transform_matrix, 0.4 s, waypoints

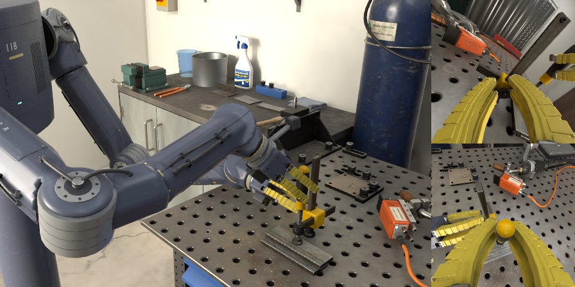R 758 -106 151, 68 27 -68, 42 -91 5, 19. L 776 -32 62, 74 -67 -5, -47 -57 67, 22. Camera 653 -954 618, -10 91 -39, 99 11 0
right matrix: 0.605 0.420 0.676 0.758 0.323 -0.906 0.274 -0.106 0.728 0.052 -0.684 0.151; gripper: 0.019
left matrix: 0.477 -0.467 0.744 0.776 0.476 -0.575 -0.666 -0.032 0.738 0.672 -0.052 0.062; gripper: 0.022

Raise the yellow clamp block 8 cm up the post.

right matrix: 0.597 0.419 0.684 0.758 0.326 -0.906 0.271 -0.106 0.733 0.061 -0.677 0.150; gripper: 0.001
left matrix: 0.655 -0.083 0.751 0.780 0.731 -0.182 -0.657 -0.029 0.191 0.980 -0.058 0.052; gripper: 0.000
